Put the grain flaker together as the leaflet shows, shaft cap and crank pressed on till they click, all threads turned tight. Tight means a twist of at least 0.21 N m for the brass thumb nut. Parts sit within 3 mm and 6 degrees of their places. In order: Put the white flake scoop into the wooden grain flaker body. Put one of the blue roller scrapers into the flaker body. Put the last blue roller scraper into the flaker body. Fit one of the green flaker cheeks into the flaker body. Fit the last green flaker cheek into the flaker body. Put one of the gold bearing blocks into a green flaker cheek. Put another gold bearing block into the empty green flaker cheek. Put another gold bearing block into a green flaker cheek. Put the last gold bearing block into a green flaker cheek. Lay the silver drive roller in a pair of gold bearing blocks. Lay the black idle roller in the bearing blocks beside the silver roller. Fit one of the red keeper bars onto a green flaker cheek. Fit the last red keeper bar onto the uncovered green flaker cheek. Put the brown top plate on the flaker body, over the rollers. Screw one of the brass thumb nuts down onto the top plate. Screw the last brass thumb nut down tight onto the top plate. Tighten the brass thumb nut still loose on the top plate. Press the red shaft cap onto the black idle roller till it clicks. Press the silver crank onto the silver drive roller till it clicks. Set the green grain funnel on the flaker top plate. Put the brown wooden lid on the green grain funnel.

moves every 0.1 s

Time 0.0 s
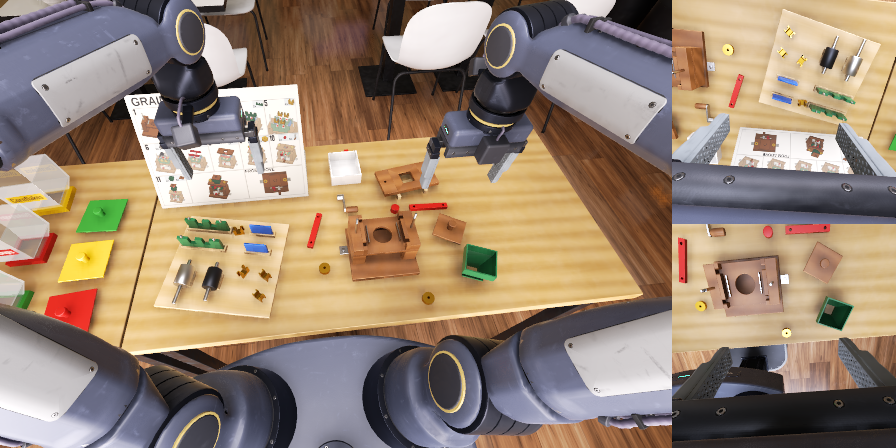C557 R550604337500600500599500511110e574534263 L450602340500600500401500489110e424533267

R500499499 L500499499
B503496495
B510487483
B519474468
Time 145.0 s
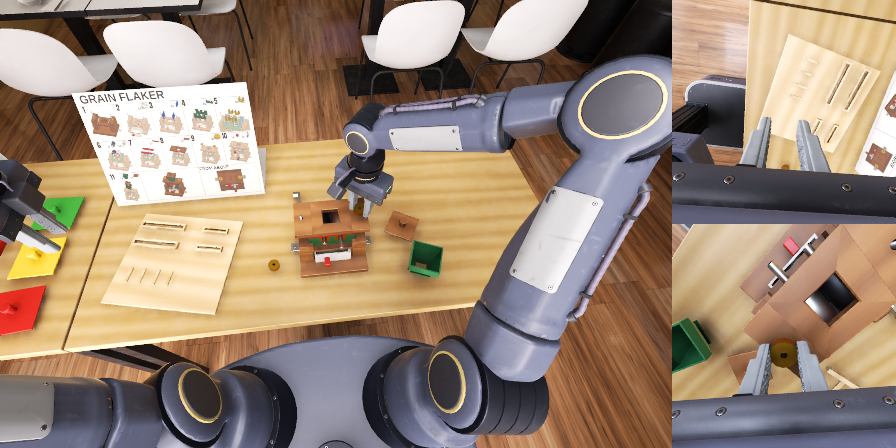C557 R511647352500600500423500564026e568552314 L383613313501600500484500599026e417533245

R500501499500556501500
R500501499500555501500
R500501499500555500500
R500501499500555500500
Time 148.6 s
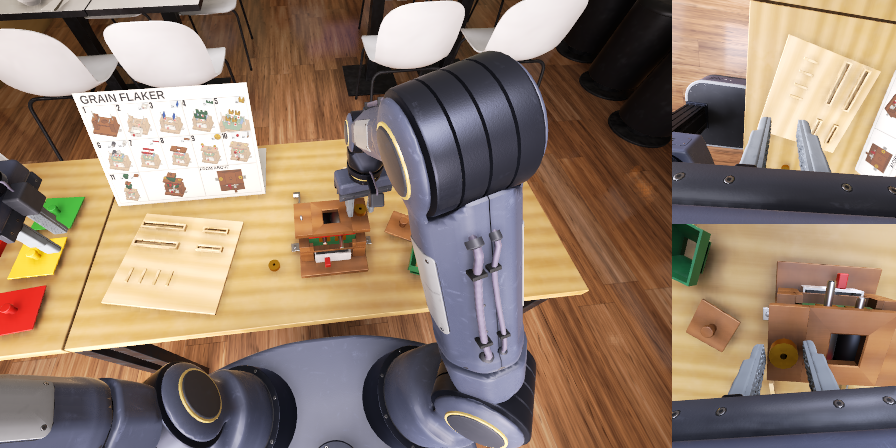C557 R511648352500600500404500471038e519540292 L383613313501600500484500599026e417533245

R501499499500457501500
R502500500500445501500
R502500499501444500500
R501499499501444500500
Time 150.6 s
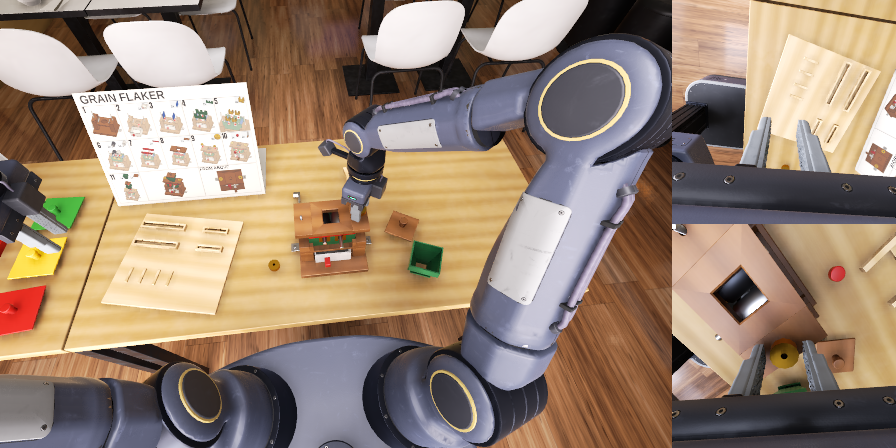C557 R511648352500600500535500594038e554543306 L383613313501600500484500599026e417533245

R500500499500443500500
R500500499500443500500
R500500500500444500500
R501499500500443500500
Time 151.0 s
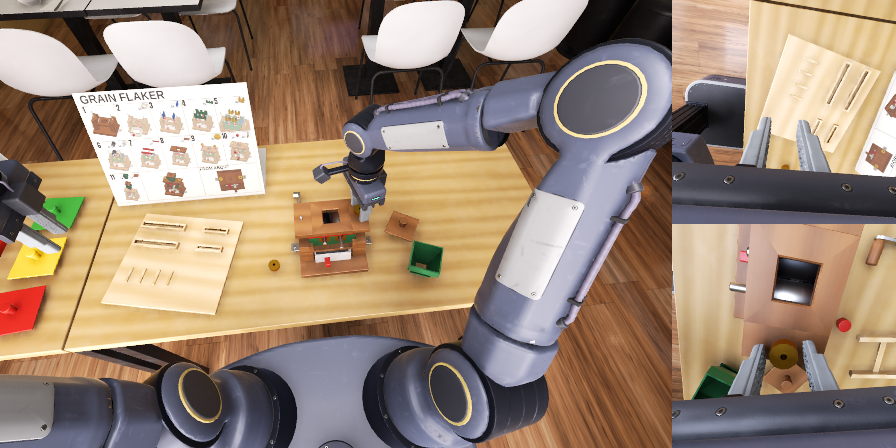C557 R511648352500600500454500589038e559545309 L383613313501600500484500599026e417533245

R501499499500444500500
R501499499500443501500
R501500498500443501500
R500500499501444500500
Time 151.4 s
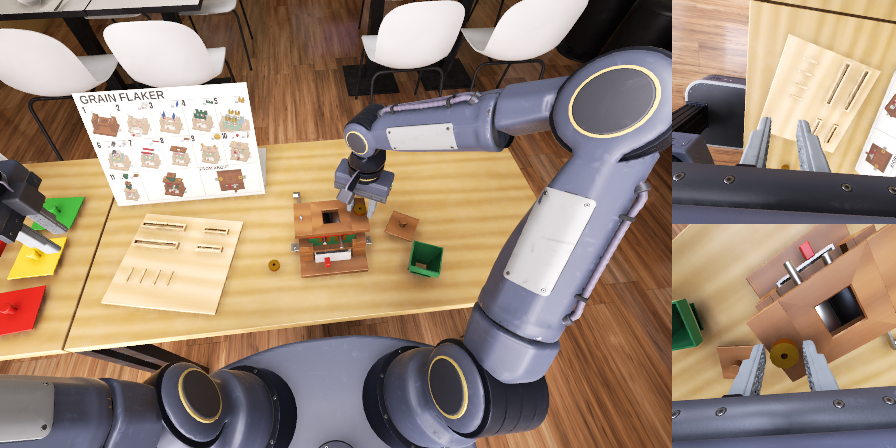C557 R511648352500600500404500527038e564549311 L383613313501600500484500599026e417533245

R500500499501443500500
R501499499500444500500
R501499499500446500500
R500500499500455500500
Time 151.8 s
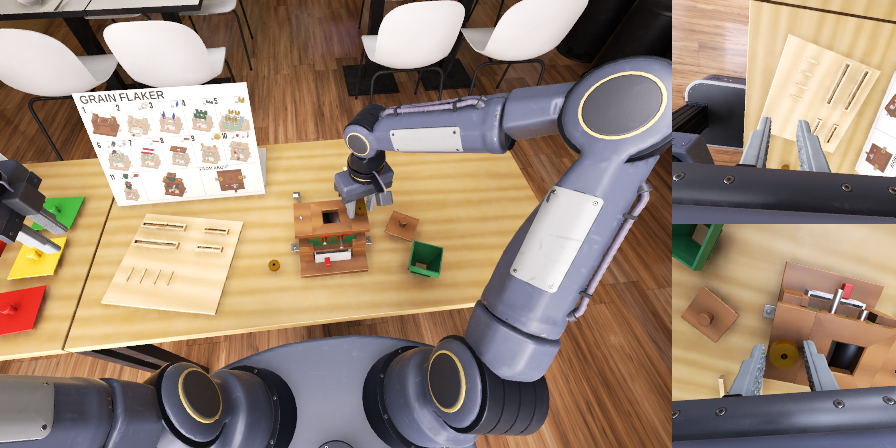C557 R511648352500600500413500451038e569552314 L383613313501600500484500599026e417533245

R500500499500466500500
R501499500500472500500
R500500499500474500500e514516509
R500500499500482500500e516519511
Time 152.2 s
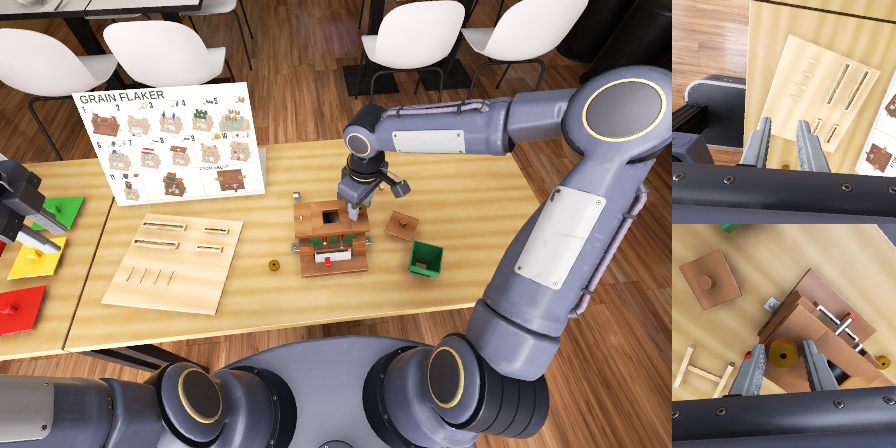C557 R511648352500600500440500420038e572556316 L383613313501600500484500599026e417533245

hold
hold
R500499499500500500462
hold
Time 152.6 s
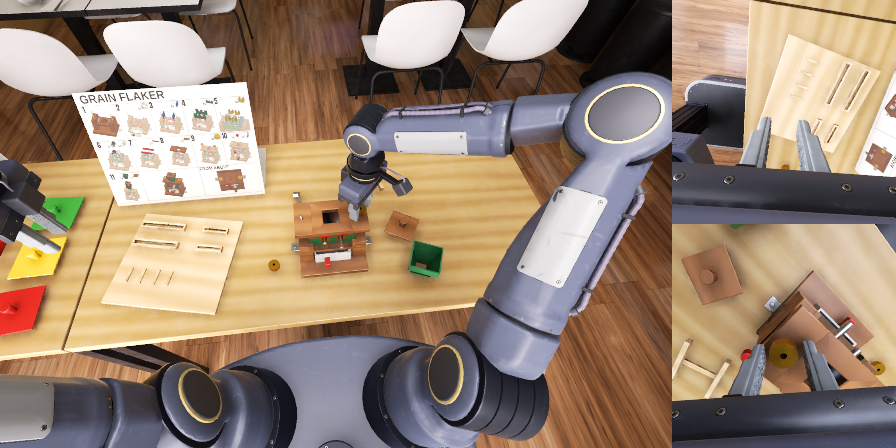C557 R511648352500600500442500419038e575559318 L383613313501600500484500599026e417533245

hold
R501500499
hold
hold
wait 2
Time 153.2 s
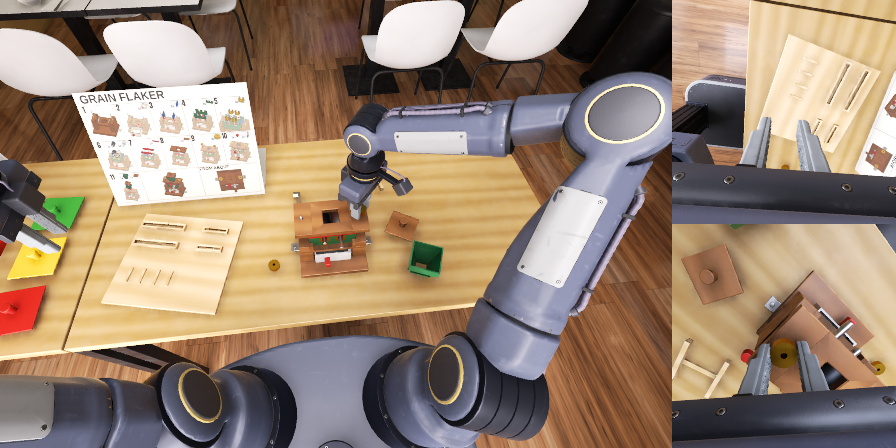C557 R511648352500600500442500419026e575559318 L383613313501600500484500599026e417533245

R501500499500523500500
R501500499500546500500
R501500499500556500500
R501500499500556500500
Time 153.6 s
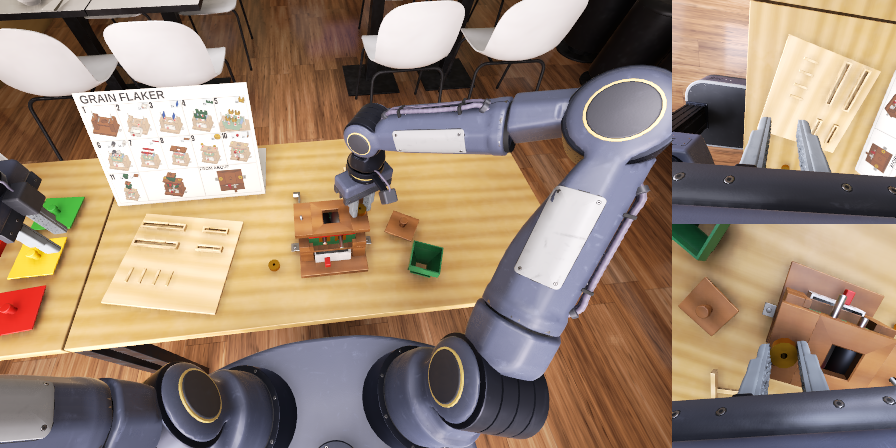C557 R511648352500600500409500459026e572556316 L383613313501600500484500599026e417533245

R501500499500556500500
R501500499500557500500
R500500499500557500500
R500500499500557500500
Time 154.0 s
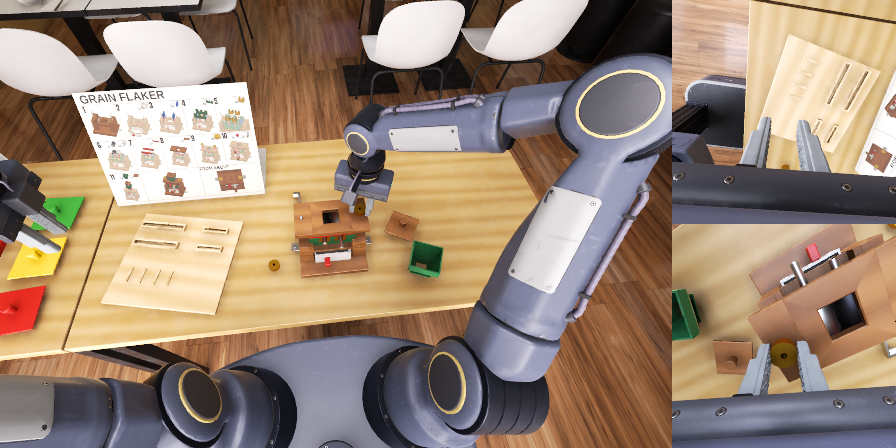C557 R511648352500600500408500539026e567551313 L383613313501600500484500599026e417533245

R500500499500556500500
R500500499500557500500e491493495
R500500499500557500500
R500500499500557500500
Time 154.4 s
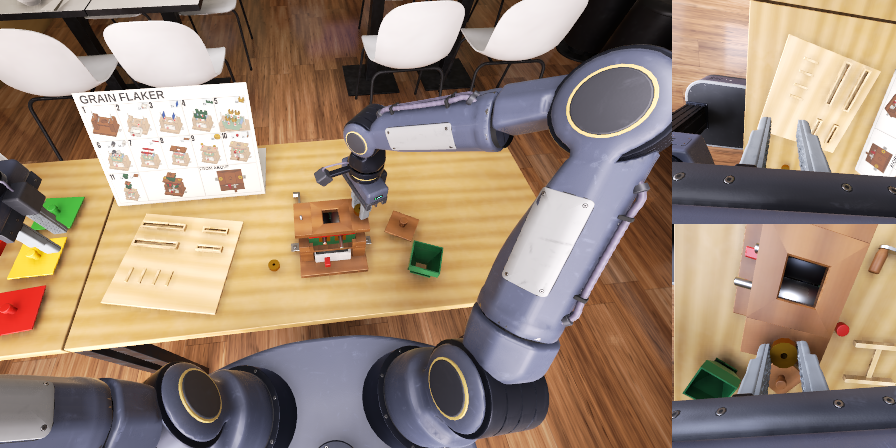C557 R511648352500600500465500593026e563548310 L383613313501600500484500599026e417533245

R500500499500557500500
R500500499500557500500
R500500499500557500500
R500500499500557500500
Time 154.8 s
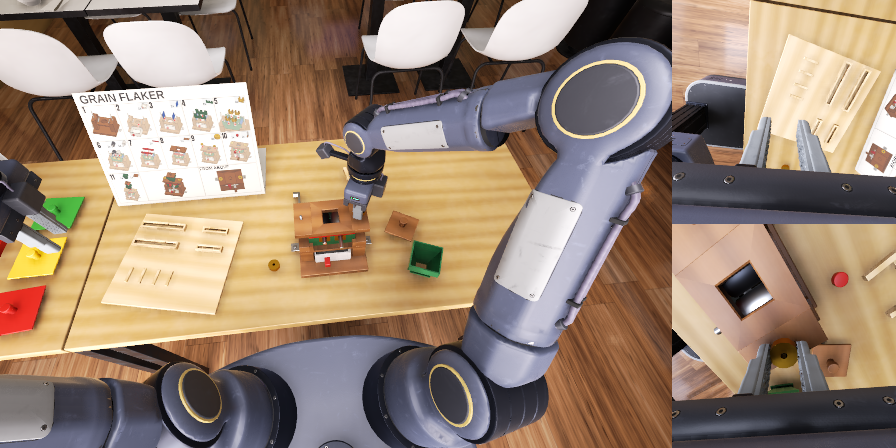C557 R511648352500600500544500590026e557544308 L383613313501600500484500599026e417533245

R500500499500557500500
R500500499500557500500
R500500499500556501500
R500500500500557501500
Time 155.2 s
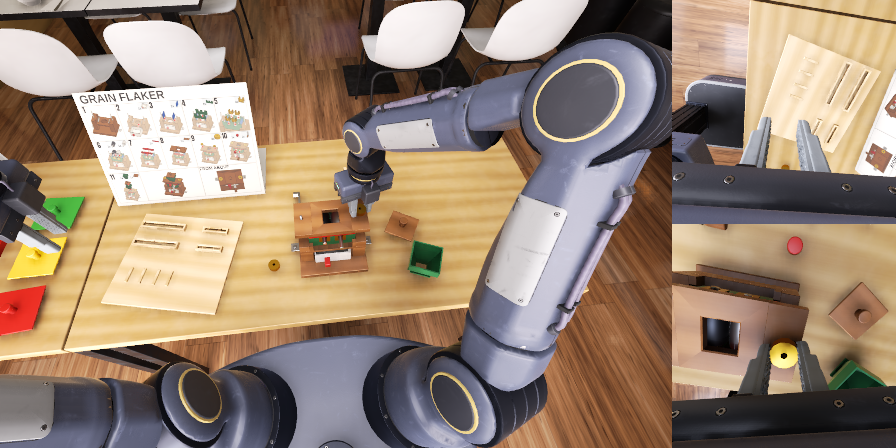C557 R511648352500600500596500528026e552542305 L383613313501600500484500599026e417533245

R500500500500556501500
R500500500500556500500
R501500500500557501500
R501500500500557501500
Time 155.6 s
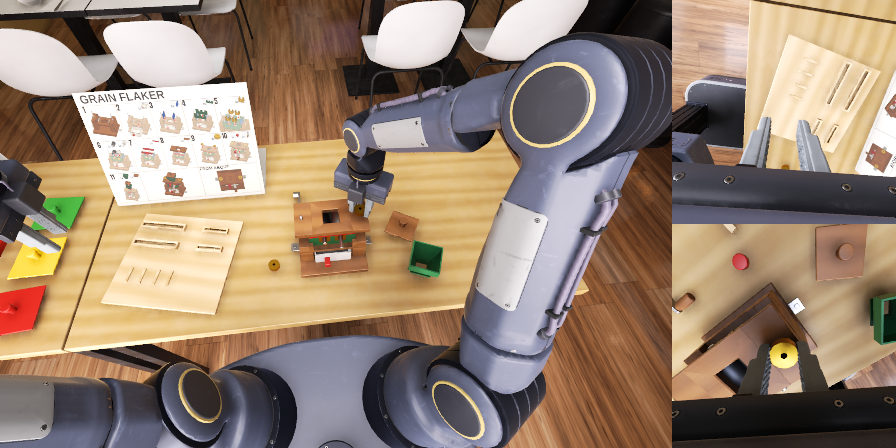C557 R511648352500600500586500449026e546540303 L383613313501600500484500599026e417533245

R501500500500557500500
R501500499500557500500
R501500499500556500500e487498495
R501500499500556500500
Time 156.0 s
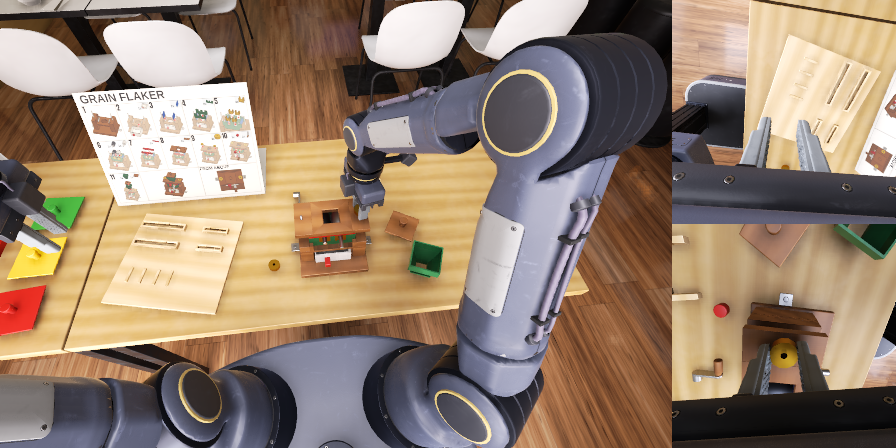C557 R511648352500600500522500402026e540539300 L383613313501600500484500599026e417533245

R501500499500557500500
R501500499500556500500
R501500499500556500500
R501500499500555500500
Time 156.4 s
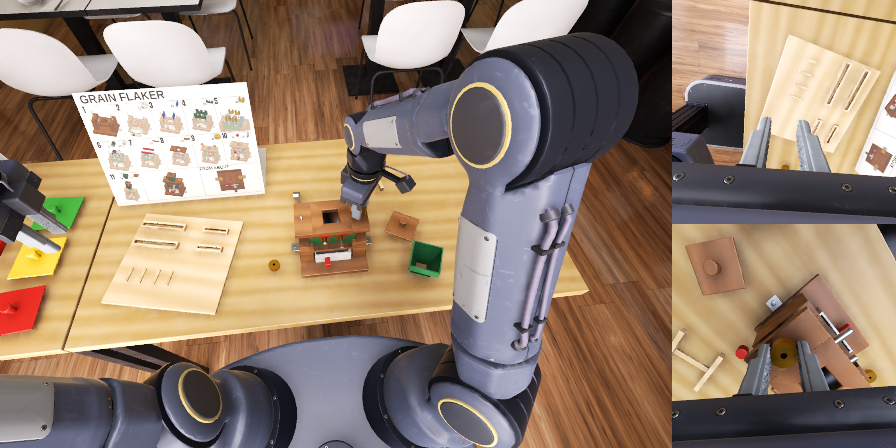C557 R511648352500600500451500413026e532538297 L383613313501600500484500599026e417533245

R501500499500557500500e465502489
R501500499500553500500e453506485
R501500499500534500500
Re484504496
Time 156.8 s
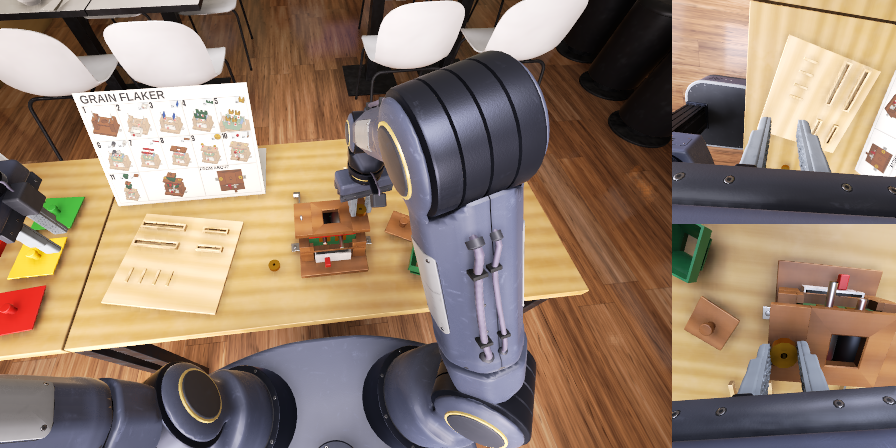C557 R511648352499600500404500474026e518540292 L383613313501600500484500599026e417533245

hold
hold
R501500499500500500512
hold
hold
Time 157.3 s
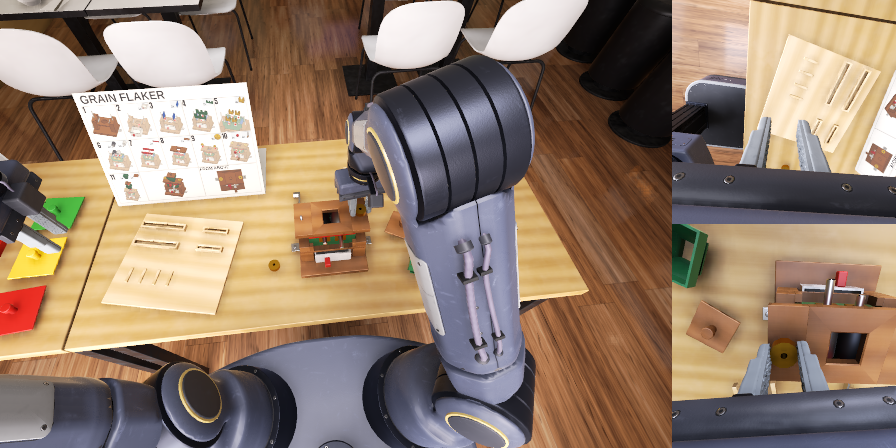C557 R511649352500600500403500476026e517540292 L383613313501600500484500599026e417533245

hold
hold
hold
R501499499500496500500
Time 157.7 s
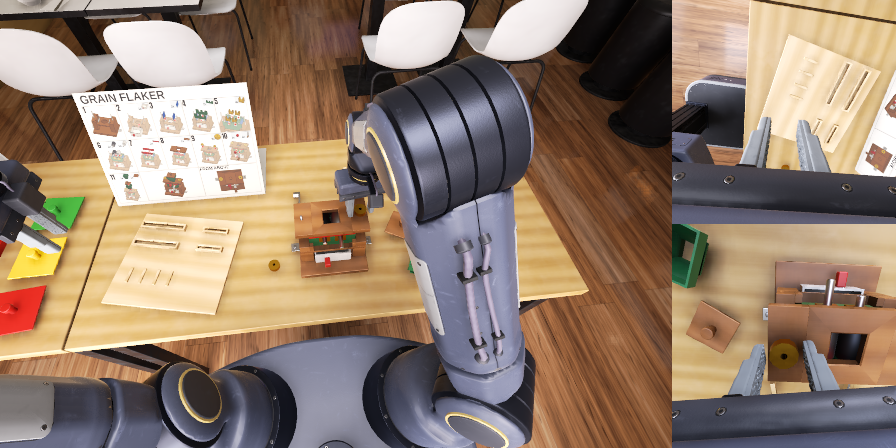C557 R511649352500600500403500475038e517540292 L383613313501600500484500599026e417533245

R501499499500477500500e501500500
R501499499500456500500
R500499499500446500500
R501499500500445500500
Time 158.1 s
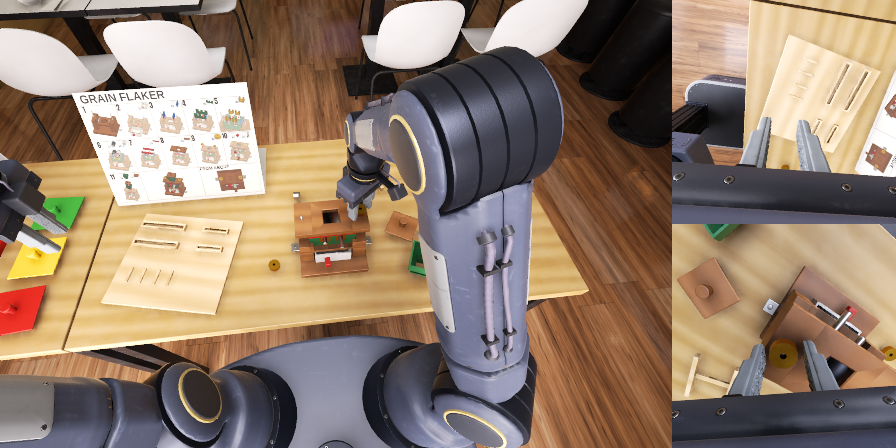C557 R511648352500600500436500423038e521539293 L383613313501600500484500599026e417533245

R501500500500444500500
R501500499500444501500
R501499499500444501500
R501499499501445500500
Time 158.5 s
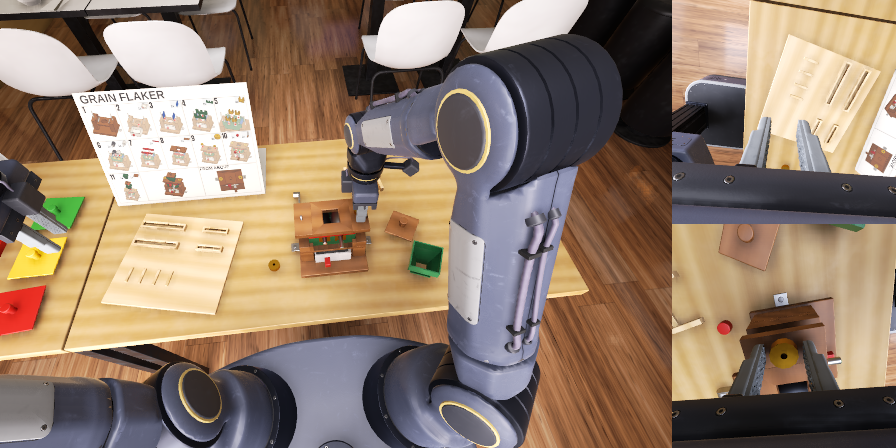C557 R511648352500600500513500401038e530538296 L383613313501600500484500599026e417533245

R501500499501444500500
R501500499500444500500
R501499499500444500500
R501499499500443500500
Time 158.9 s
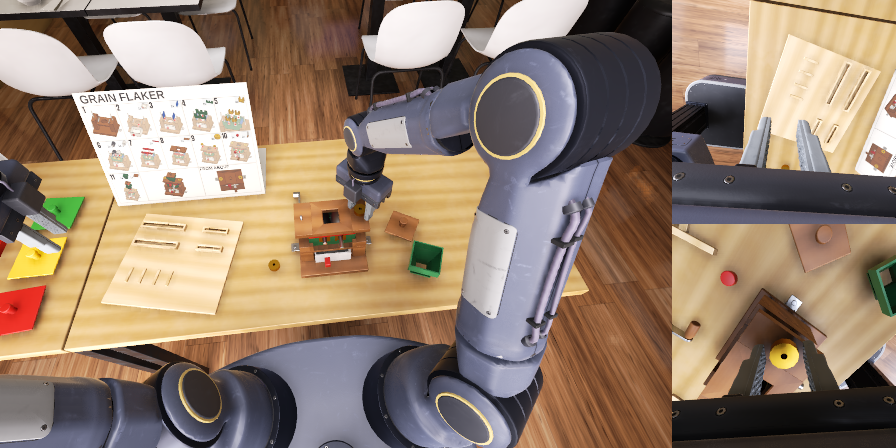C557 R511648352500600500575500433038e538538299 L383613313501600500484500599026e417533245

R501499499500444500500
R500500500500444500500
R500499500500444500500
R501499499500444500500
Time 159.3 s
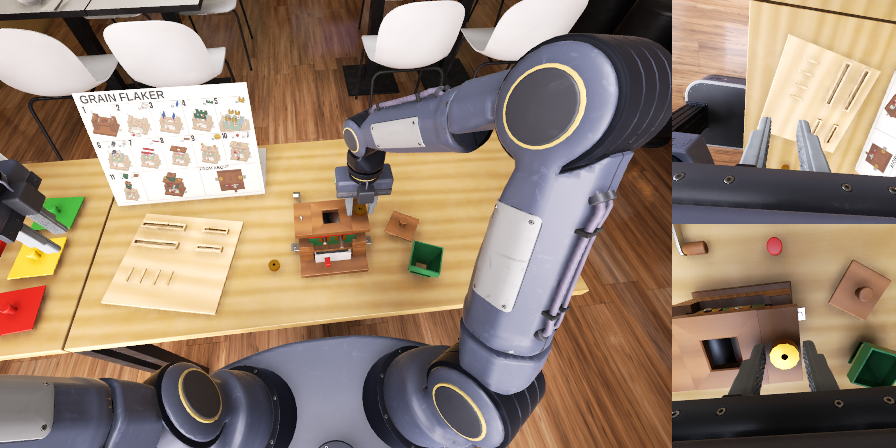C557 R511648352500600500598500519038e545540302 L383613313501600500484500599026e417533245

R501499499500444500500
R501500498500443500500
R500500499500444500500
R501500499500443500500
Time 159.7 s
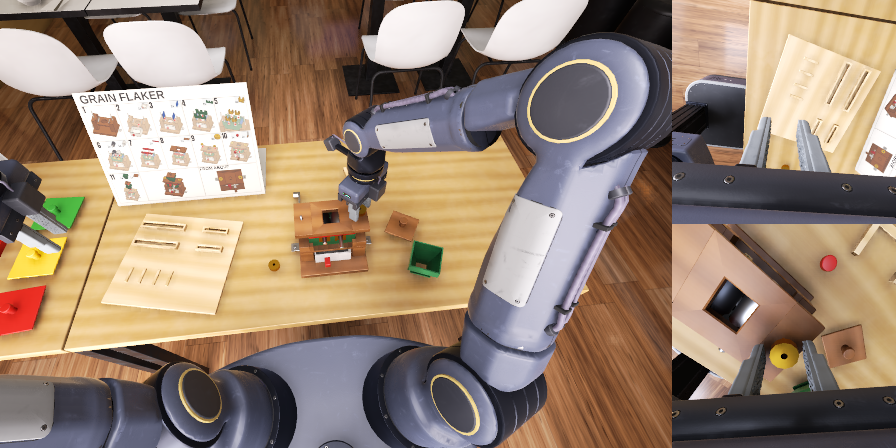C557 R511648352500600500561500579038e551542305 L383613313501600500484500599026e417533245

R501500499500443500500
R501500499500444500500
R500500499500444500500
R500499499500445500500
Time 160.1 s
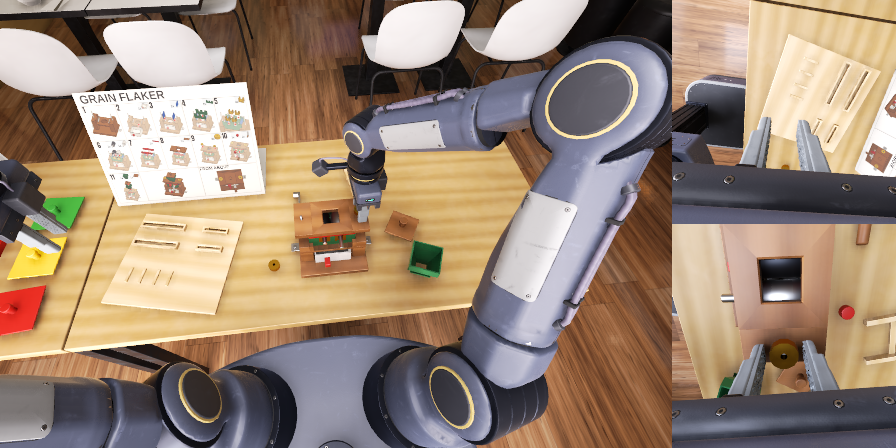C557 R511648352500600500473500596038e556544308 L383613313501600500484500599026e417533245

R500499499500444501500
R501499499500444501500
R501500499501443500500
R501500499501444500500
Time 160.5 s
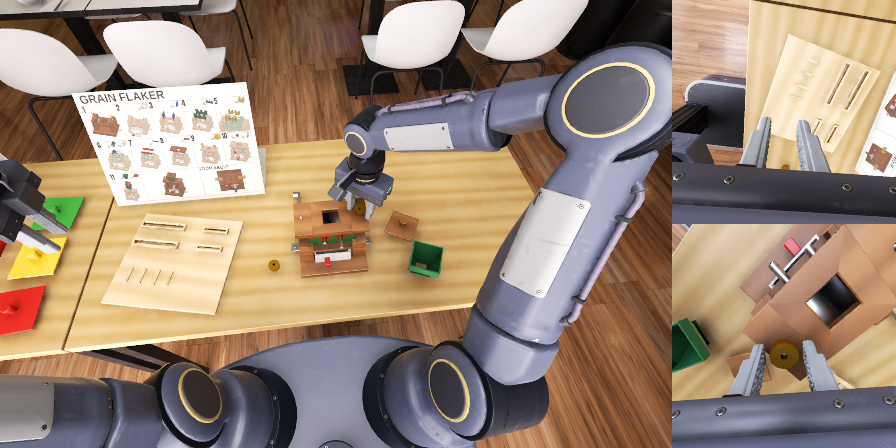C557 R511648352500600500416500555038e562547310 L383613313501600500484500599026e417533245

R501500499500444500500
R500499499500444500500
R500499500500444500500e514512509
R501499499500445500500
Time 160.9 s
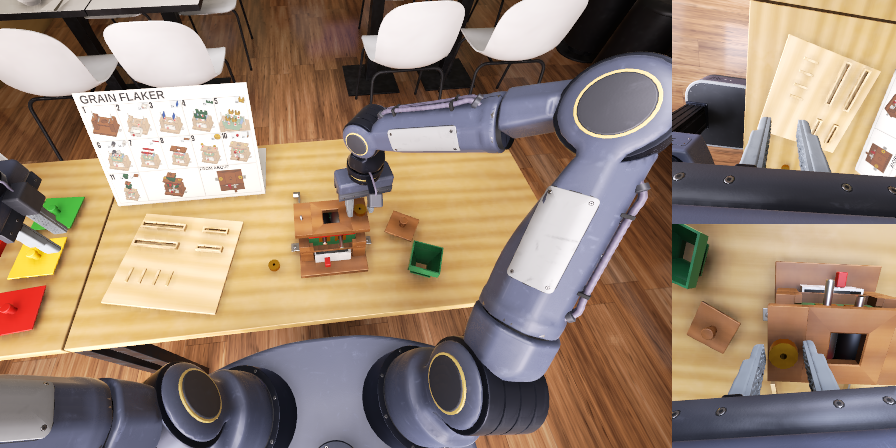C557 R511648352500600500403500476038e567551313 L383613313501600500484500599026e417533245

R501500499500457500500
R500500499500469500500
R500499499500473501500
R500500499500475500500e511512507
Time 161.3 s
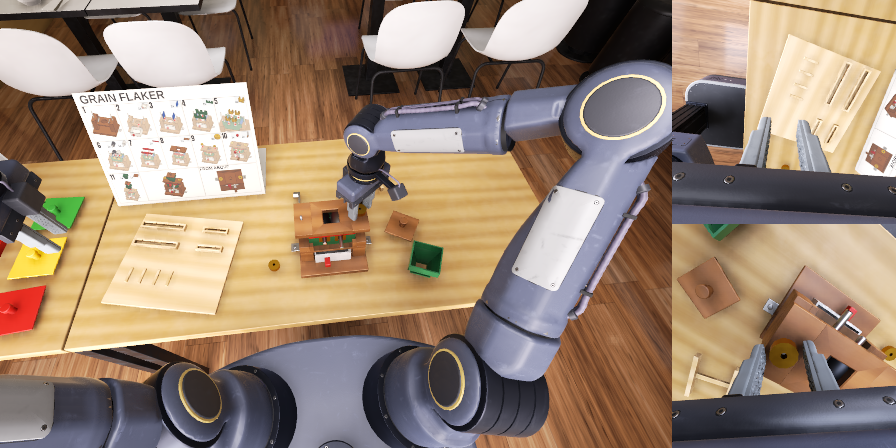C557 R511648352500600500432500427038e570554315 L383613313501600500484500599026e417533245

R501500499500481500500e516519511
hold
hold
R500499499501500500500
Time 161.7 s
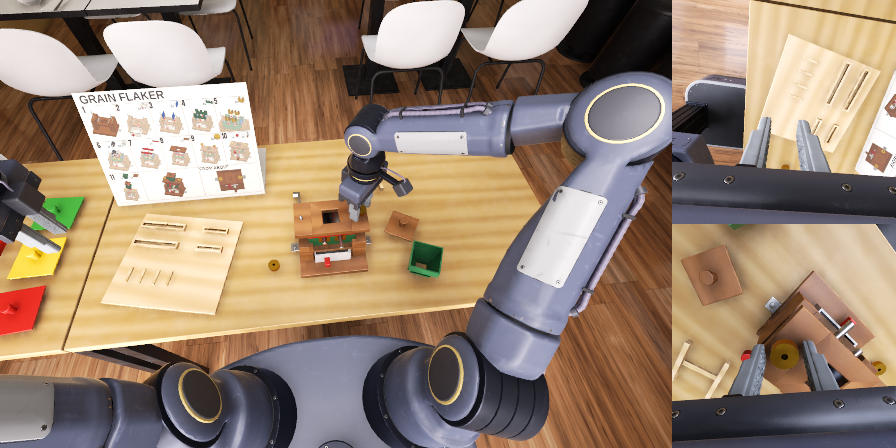C557 R511648352500600500442500419038e574559318 L383613313501600500484500599026e416533245

R500499499500500500462
R500499499500500500500
hold
hold
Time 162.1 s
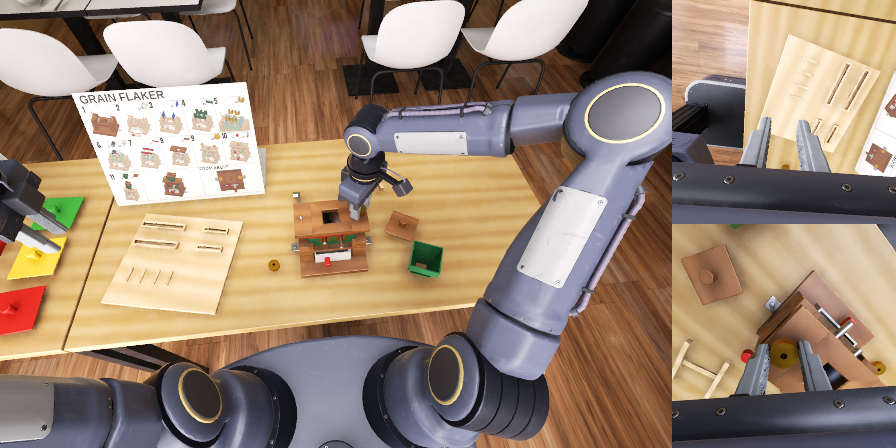C557 R511648352500600500442500419027e574559318 L383613313501600500484500599026e417533245

hold
hold
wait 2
R501500499500523500500
R501500499500546500500
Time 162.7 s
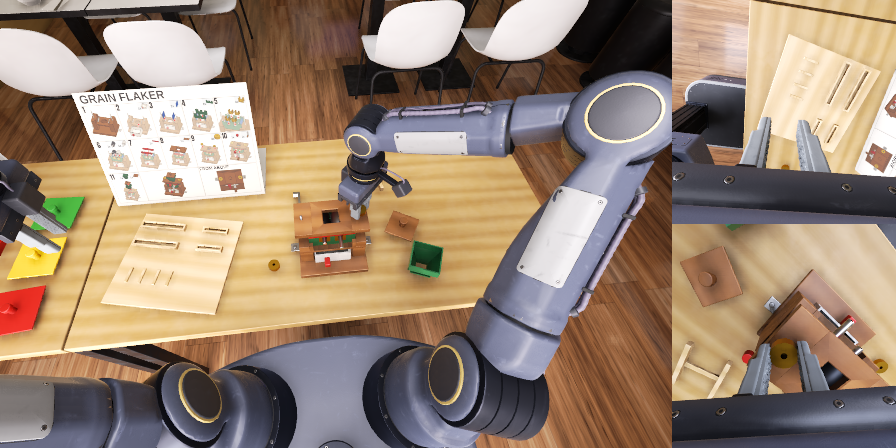C557 R511648352500600500433500426026e574558317 L383613313501600500484500599026e417533245

R501500499500556500500
R501500499500556500500e492491495
R501500499500556500500
R500500499500557500500
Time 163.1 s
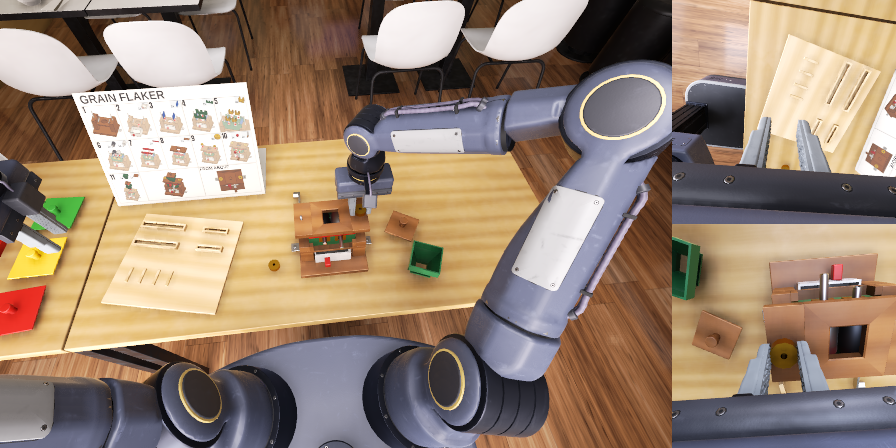C557 R511648352500600500400500497026e570554315 L383613313501600500484500599026e417533245

R500500499500557500500
R500500499500557500500
R500500499500557500500
R500500499500556500500
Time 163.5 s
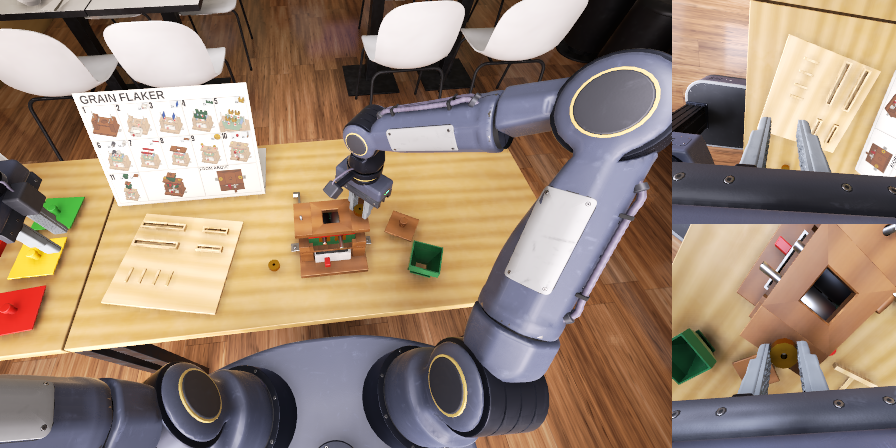C557 R511648352500600500430500572026e565549312 L383613313501600500484500599026e417533245

R500500499500557500500
R500500499500557500500
R500500499500556500500
R500500499500557500500
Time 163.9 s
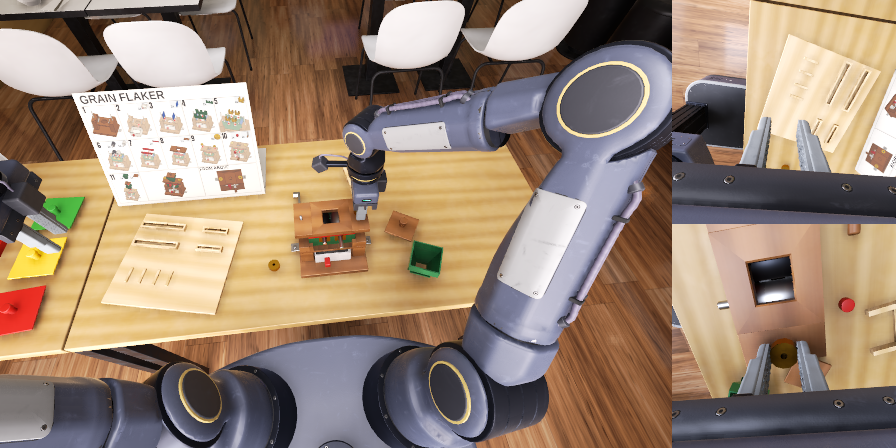C557 R511649352500600500505500600026e559546309 L383613313501600500484500599026e417533245

R500500499500557500500
R500500499500557500500
R500500499500557500500
R500500499500557500500
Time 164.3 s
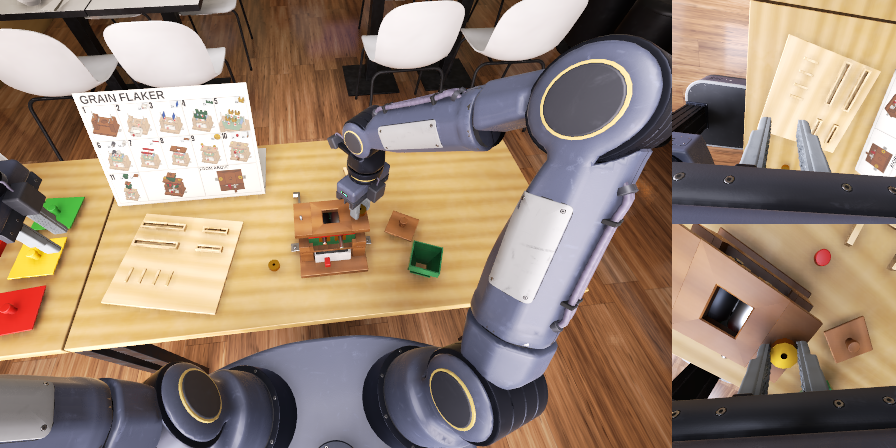C557 R511649352500600500577500564026e554543306 L383613313501600500484500599026e417533245

R500500499500556500500
R500500499500556500500
R500500499500557500500
R501500499500557500500
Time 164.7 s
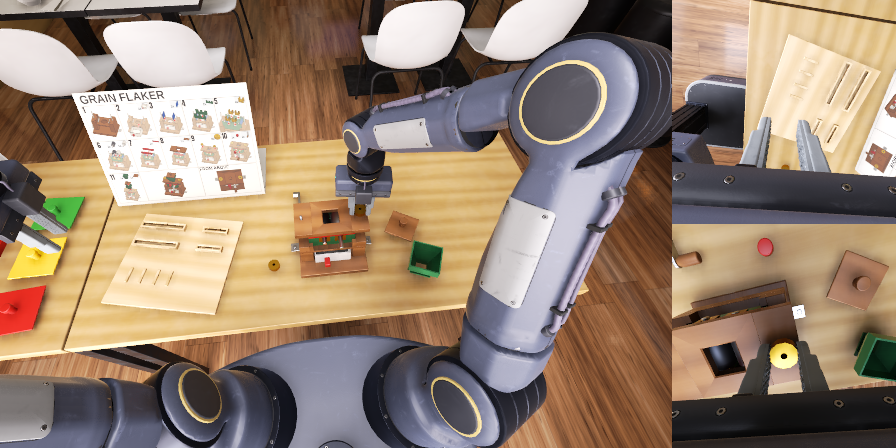C557 R511649352500600500600500498026e548541304 L383613313501600500484500599026e417533245

R501500499500557500500e489497495
R501500499500557500500
R501500499500556500500
R501500499500557500500
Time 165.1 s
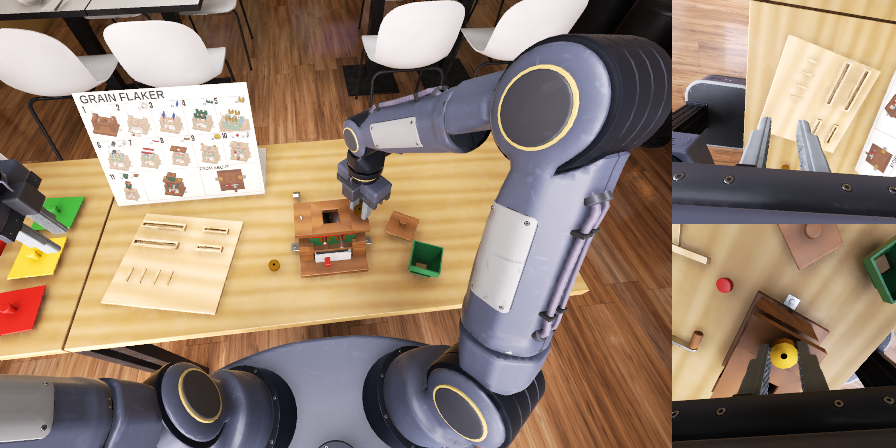C557 R511649352500600500558500419026e543539301 L383613313501600500484500599026e417533245

R501500499500556500500
R501500499500556500500
R501500499500557500500
R501500499500556500500
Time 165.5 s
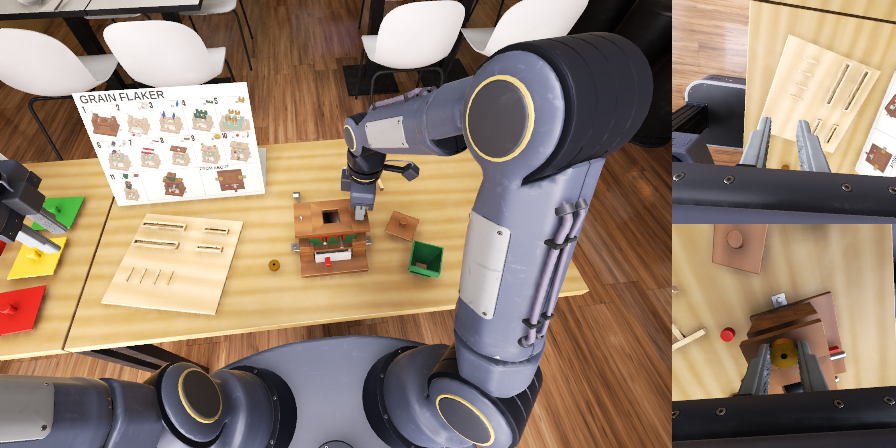C557 R511649352500600500480500402026e536538298 L383613313501600500484500599026e417533245

R501500499500556500500
R501500499500556500500
R501500499500556500500e466503489
R501500499500552500500e453507486
